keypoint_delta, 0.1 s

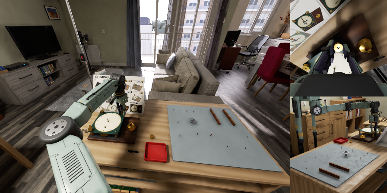R -158 510 569, 0 100 0, 74 0 -67, 24. Base. Camera 606, 0 56 83, 100 0 0

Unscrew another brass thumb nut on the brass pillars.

R500500501498500477501500523 B500500500
